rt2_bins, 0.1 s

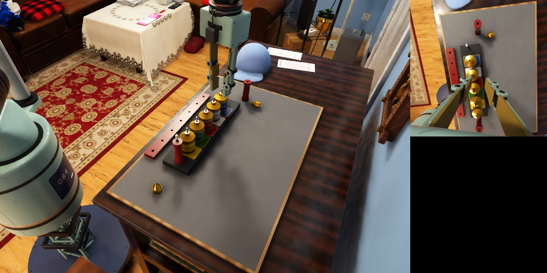R 676 182 194, -1 -2 -100, 72 -70 1, 42. Camera 622 -562 707, 0 70 -71, 100 0 0

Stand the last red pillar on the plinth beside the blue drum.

0 139 143 127 128 128 128 194
